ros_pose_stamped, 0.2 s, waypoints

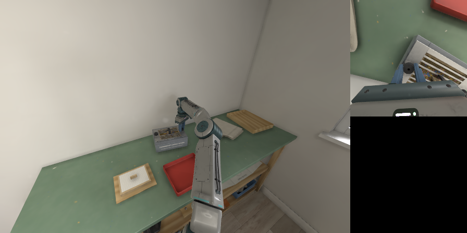R 667 -305 972, 0 0 -100, -38 93 0, 28. Base. Camera 4 107 1532, 76 -41 -50, -47 -88 0
pose: {position: {x: 0.6671, y: -0.3053, z: 0.9722}, orientation: {x: 0.191, y: -0.982, z: 0.000, w: 0.000}}
gripper: {position: 0.0277}
base: {forward: 0.0000, left: 0.0000, turn_left: 0.000}

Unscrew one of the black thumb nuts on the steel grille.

pose: {position: {x: 0.6671, y: -0.3054, z: 0.9740}, orientation: {x: 0.454, y: -0.891, z: 0.000, w: 0.000}}
gripper: {position: 0.0171}
